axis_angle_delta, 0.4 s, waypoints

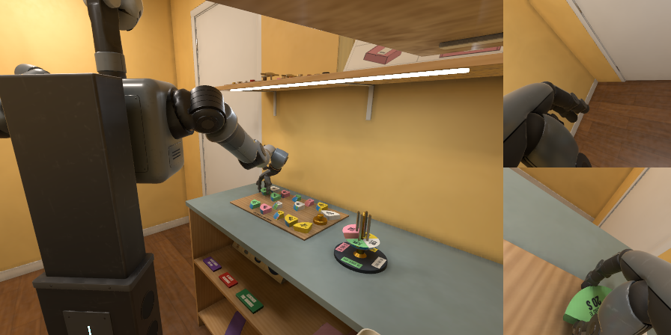R 685 -373 36, -8 0 -100, 83 55 -6, 72, tips 16 32 123, 27 87 125, 6 153 101, -16 87 121. L 417 443 407, 0 -1 -100, -100 -1 0, 96, tips 17 13 122, 29 -106 123, 6 -107 125, -18 -107 121. Base. Camera -580 -383 495, 97 6 -25, 6 -100 -1

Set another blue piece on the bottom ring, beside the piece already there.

right position: -3.1 -1.7 3.9; rotation: -0.02 -0.09 -1.00 1.0; gripper: 5.7; thumb: 0.1 0.8 -0.2; index: -0.1 -0.6 0.0; ring: 0.0 -0.2 0.0
left position: 0.0 0.0 0.0; rotation: -0.90 0.10 0.41 0.4
base: 0.0 0.0 0.0
